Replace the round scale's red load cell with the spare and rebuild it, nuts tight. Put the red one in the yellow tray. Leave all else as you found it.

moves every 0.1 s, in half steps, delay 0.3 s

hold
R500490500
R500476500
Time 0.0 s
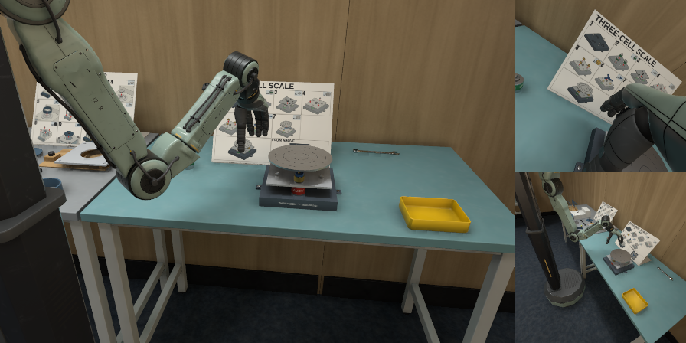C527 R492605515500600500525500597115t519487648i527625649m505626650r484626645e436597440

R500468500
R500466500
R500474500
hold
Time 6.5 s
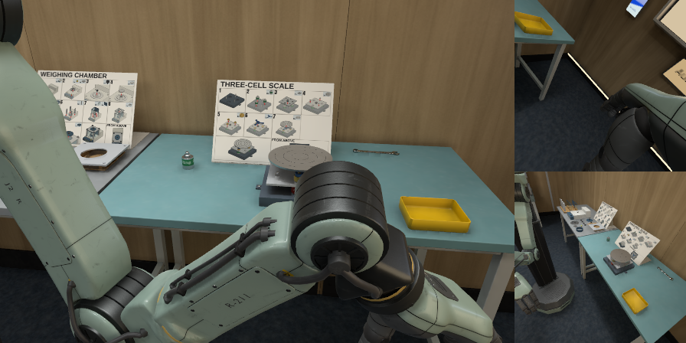C527 R545601325500600500598500521115t519487648i527625649m505626650r484626645e457599340

hold
hold
hold
E511499
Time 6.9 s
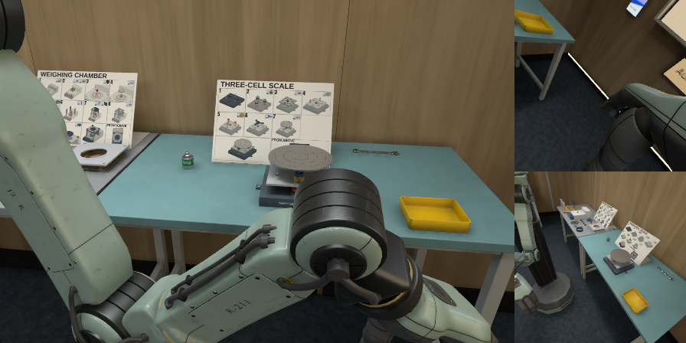C527 R545603325500600500598500521115t519487648i527625649m505626650r484626645e457601340

E534496
E566491
E597487
E623484
E641482
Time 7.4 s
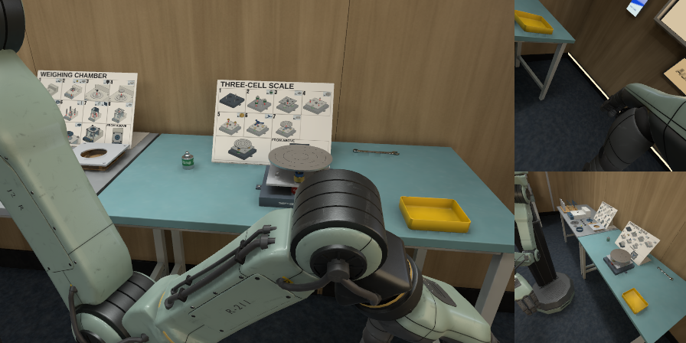C527 R545603325500600500598500521115t519487648i527625649m505626650r484626645e457601340

E649481
E647481
E634483
E611486
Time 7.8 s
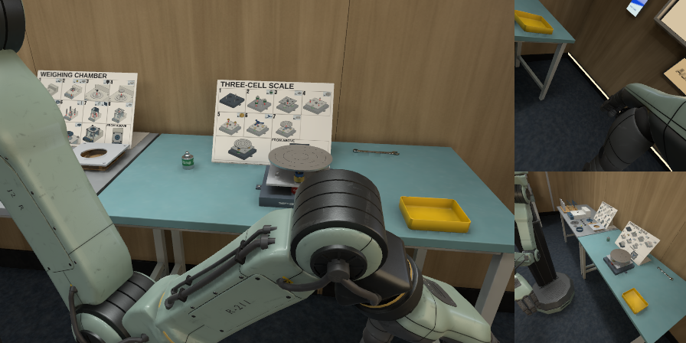C527 R545603325500600500598500521115t519487648i527625649m505626650r484626645e457601340

E580490
E546494
hold
hold
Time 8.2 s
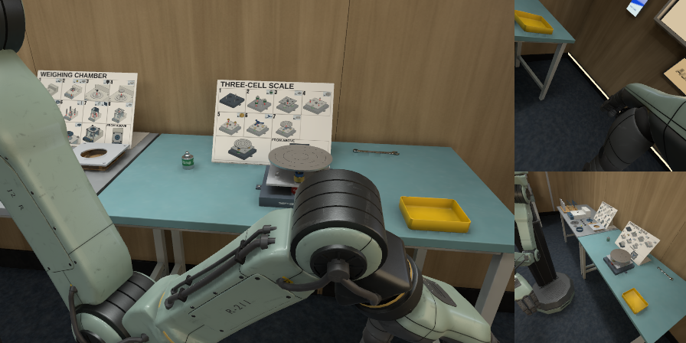C527 R545603325500600500598500521115t519487648i527625649m505626650r484626645e457601340

hold
hold
hold
hold
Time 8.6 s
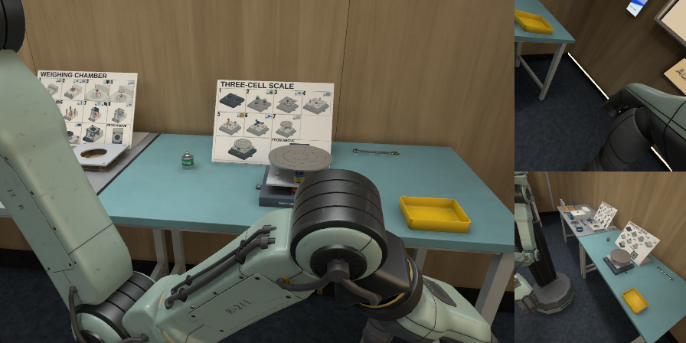C527 R545603325500600500598500521115t519487648i527625649m505626650r484626645e457601340

R509510511502504499500t500502501i500498501m500498500r500498500
R521522521502508496500t500505501i500495501m500494500r500495500
R537536537501512492500t500508501i500492501m500491500r500491500
R553546552501516489500t500510501i500490500m500490500r500490500
R566550559500520482500t500511500i500490500m500489500r500489500
R576550561499524474500t500511500i500490500m500489500r500489500
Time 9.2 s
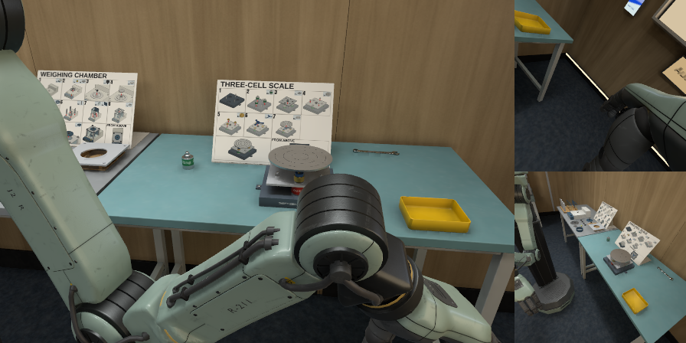C527 R548606327501600501598499518114t520489648i527623650m505624650r484624645e456602342

R578540560500522469500t500510500i500490500m500489500r500489500
R575528557498518464500t500510500i500489500m500489500r500489500
R572514557497514460500t500510500i500490500m500489500r500489500
R568504560498510457500t500510500i500490500m500489500r500489500
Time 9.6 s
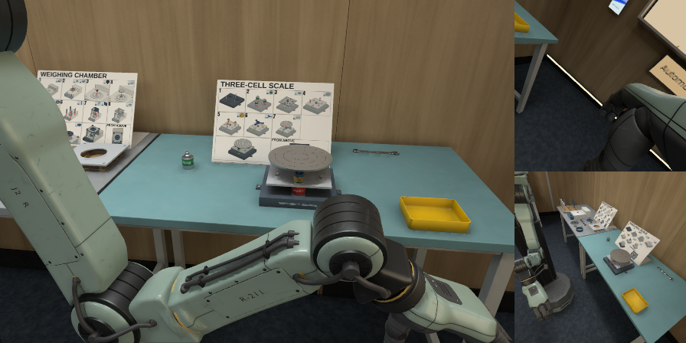C527 R563616339513599500599487503088t520503649i527610650m505610650r484611645e451605349

R563494567499506456500t500509500i500490500m500489500r500489500
R557486575501500455500t500509500i500489500m500489500r500489500
R549476587501492455500t500509500i500489500m500489500r500489500
R540472595502486453500t500510500i500488500m500489500r500489500
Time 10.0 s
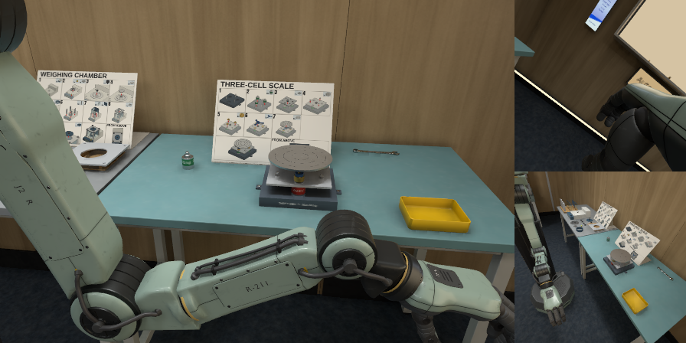C527 R578620349536593496593464493066t520513649i527598650m505598650r484598645e448606355

R529468604503480455500t500510500i500493500m500493500r500493500
R517468612506476458500t500511500i500494500m500495500r500495500
R505470617507470462500t500502499i500496499r500496500
R494474616505468466500t501511497i500490498m500494499
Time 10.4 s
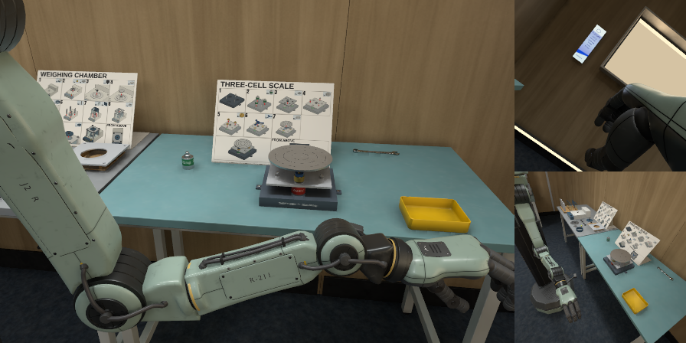C527 R591615367564577497577436495041t520524649i527585650m505584650r484585645e447606359

R488478603506470471500t500502500i500498500m500498500
R482486592507472478500t500505499i500498499m500499499
R476490592506470482500t499495501i500503501m500501500
R467492600506464482500t499499500
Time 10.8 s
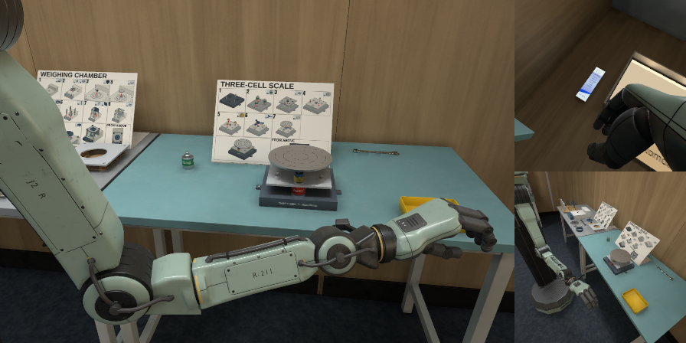C527 R595607395583553516552415506023t520534648i527575649m505577650r484577646e448606363

R457496606506460482500t500507499i500497500m500498500
R447500607505458485500t502517496i500490497m500495499
R440504605504456486500t500499501i500502500m500501501r500501500
R434508599504454489500i500505501m500502501r500501500
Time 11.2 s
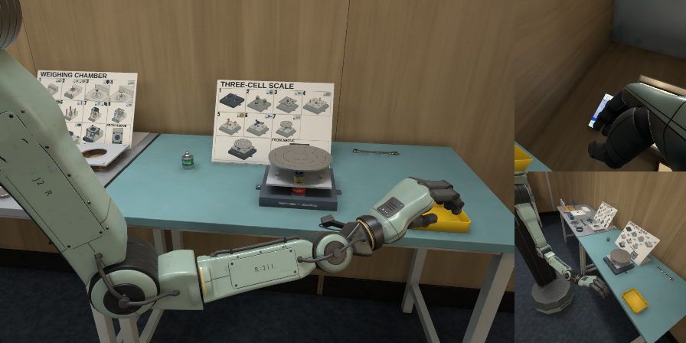C527 R590603417585538537536408513021t520536648i527575650m505576649r484576645e449605365

R429512592503454492500r500500499
R421518586503452495500r500499500
R416522580503452497500t500499500
R412524573500450500500
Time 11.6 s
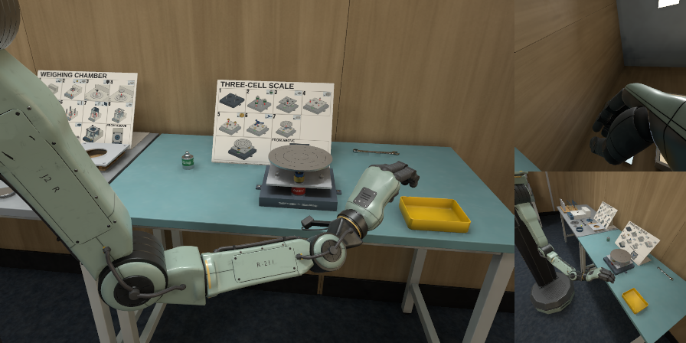C527 R578603438574529560522404519010t520544647i527571649m505574649r484577646e451604368

R410526564498450501500
R415526552497454503500
R426522540498462504500
R446516526498472504500
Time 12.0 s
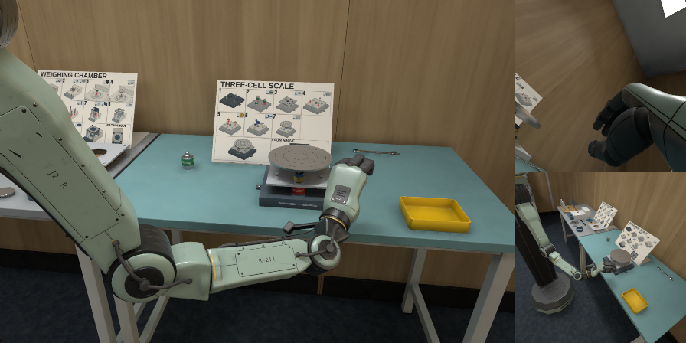C527 R557608460546525585510403523020t519537649i527576650m505576650r484576645e454603371

R465512514498480501500
R485506507
hold
hold
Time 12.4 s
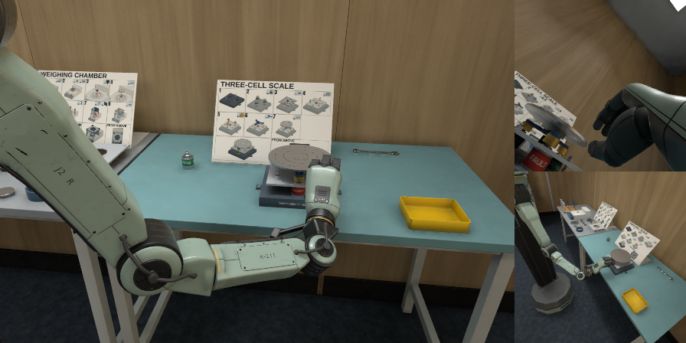C527 R539613469521527594506404527020t519537649i527576650m505576650r484576645e456602373

hold
R503500519
R505500540
R509500553
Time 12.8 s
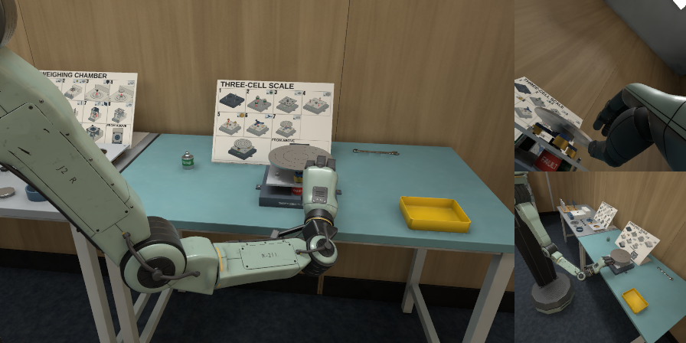C527 R537614470517528595504404527020t519537649i527576650m505576650r484576645e457601374

R510502557
R508500559
R509500556
R511498556
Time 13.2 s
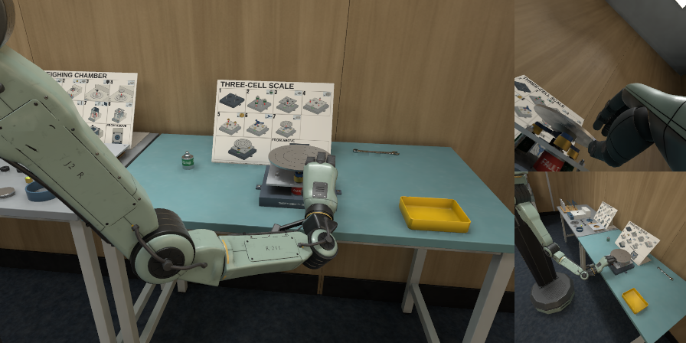C527 R538614476517527595504404527020t519537649i527576650m505576650r484576645e461599378

R510498557
R508500549498500501500
R506502537
R505500527
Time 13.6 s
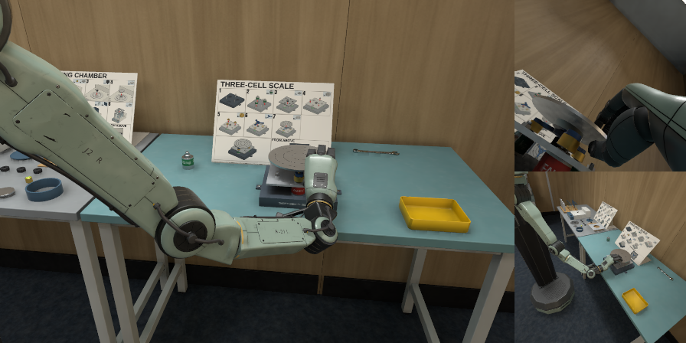C527 R541614490517527595504404527020t519537649i527576650m505576650r484576645e468592387

R504500523
R503500513
hold
hold
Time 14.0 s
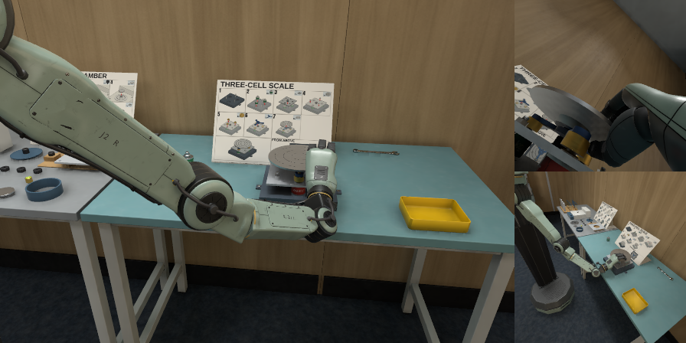C527 R542614499516527595505404527020t519537649i527576650m505576650r484576645e475585395

R498500501i500498500m500498500r500498500
R498500501i500495500m500495500r500495500
Ri500495500m500495500r500495500
R500500500i500495500m500495500r500495500
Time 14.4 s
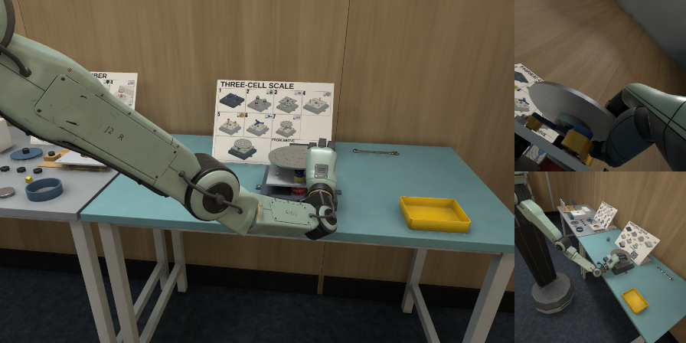C527 R543614501516528595505404527020t519536649i527576650m505576650r484576645e477582397

Ri500495500m500495500r500495500
Ri500495500m500495500r500495500
Ri500494500m500494500r500495500
Ri500494500m500494500r500495500
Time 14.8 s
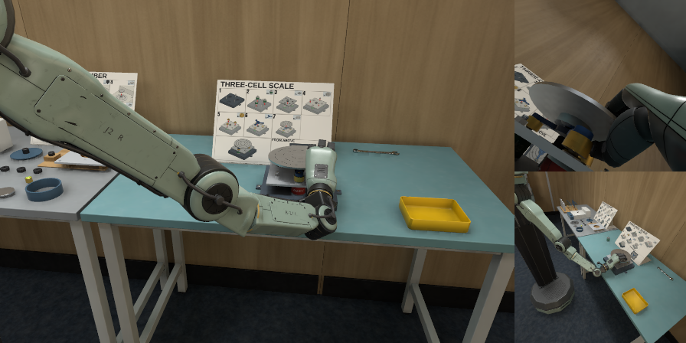C527 R542614501516528595505404527014t519536649i527570650m505570650r484570646e476582397

Rt501511497i500495497m500498498r500495500
Rt502520494i500492495m500498497
Rt502523493i499490495m500497497
Rt502517494i499489495m501495497r501496498
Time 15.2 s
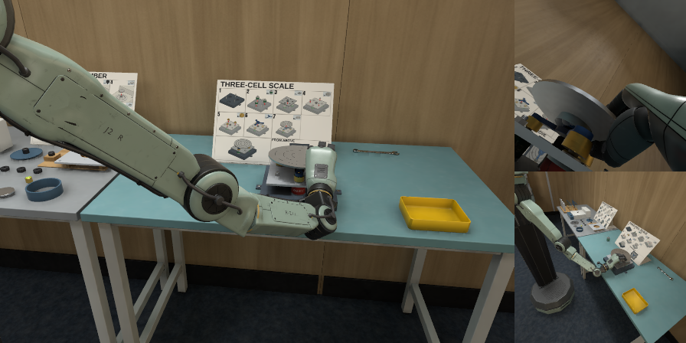C527 R542614501516528595505404527008t519537649i527564651m505564651r484564646e476582397

Rt501517494i499488495m501494497r501495498
Ri500487495m501493497
Rt502520493i499486495
Rt502524491i499484494m500493498r500496498
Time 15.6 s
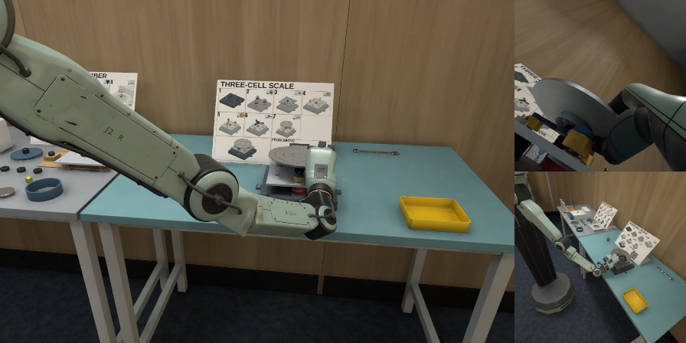C527 R542614501516528595505404527000t520544647i527564649m505564649r484562646e476582397

Rt503526490i499483493m500493497
Rt503527489i500482492m500492496r500496498
Rr501496498
R501498502t502524491i497485493m500493497
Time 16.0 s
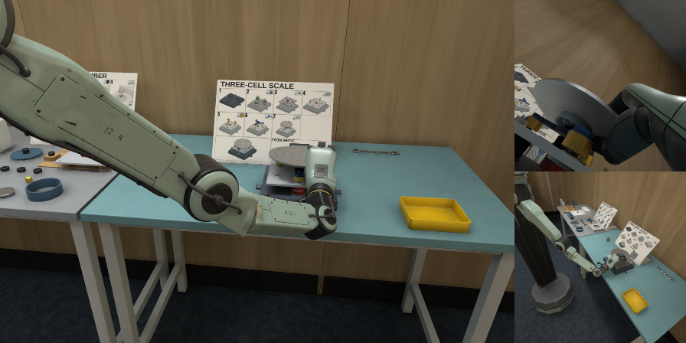C527 R542614501516528595505404527000t520544647i526563649m506562649r484561645e476582397

R498490501t500522492i495486494m501494498r501497499
R498476501t500521493i496487495m501495498
R500466500t501522492
R502464499t502527490i499488495m500494497r501495497
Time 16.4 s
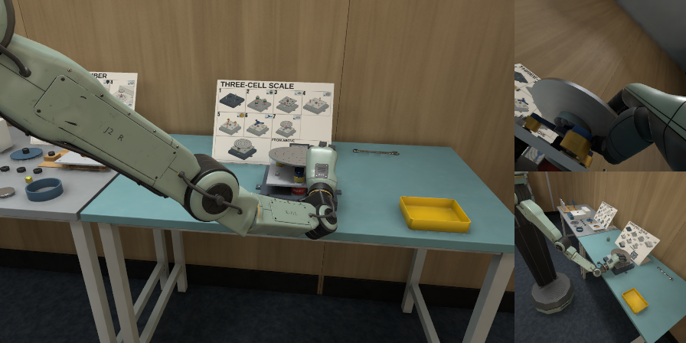C527 R543614501516528595505404527000t521543648i529562649m505562649r484560645e477582397

R500464497t503532487i498489495m500494497r501493497
R500466497i498490495
R500478497r500494497
Rt504531487
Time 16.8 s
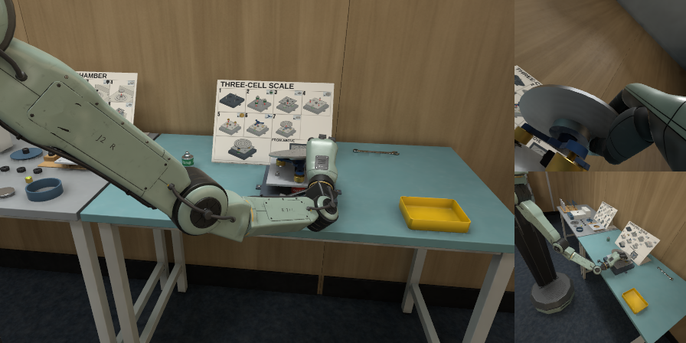C527 R542608502516528594504404528000t519541649i528558648m506561649r484563646e472587393

Ri500488494r501494497
hold
hold
hold
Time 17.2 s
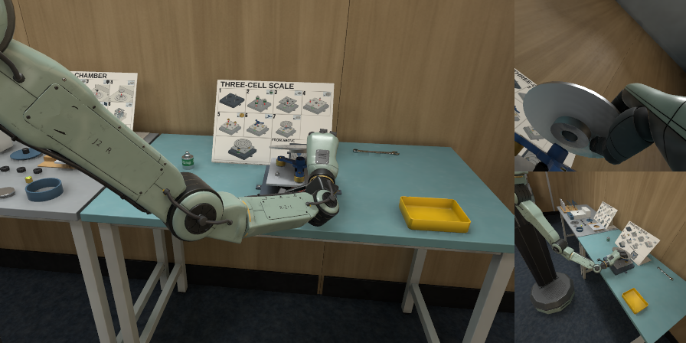C527 R543604501517528594504404528000t519542648i526560649m505561649r483562645e470589392

R499496498
R499494498501500502500
hold
hold
hold
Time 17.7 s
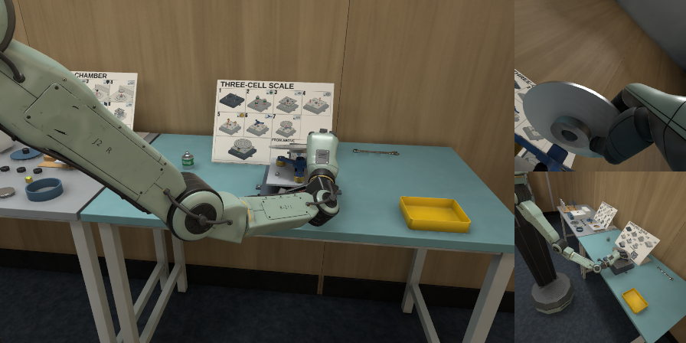C527 R543604501517528595504404528000t519542648i528559649m505561649r484562645e470589392

R487492490501502502500
R473486481501506502500
R460486471503510500500
R449488465504512502500
R439492460506516500500
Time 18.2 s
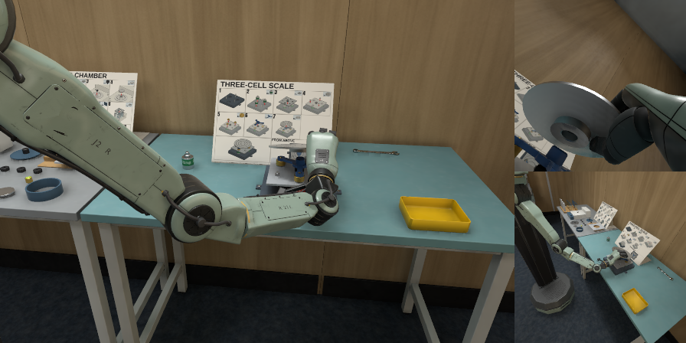C527 R542603501517528595505404527000t519542648i528560649m505561649r484562645e468591391

R432492455506518500500i498489495
R429494451506520500500
R427494452507522499500
R431496454506524498500
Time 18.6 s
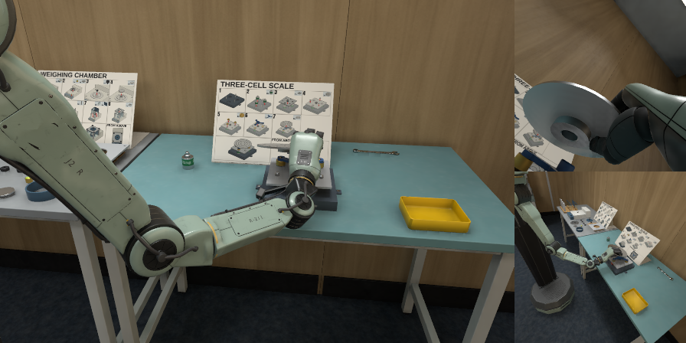C527 R533602494524527593507404526000t519542648i528559649m505561649r484562645e451602381

R435496458506524498500
R442498463506520498500
R449498468506516498500
R457498471504516499500
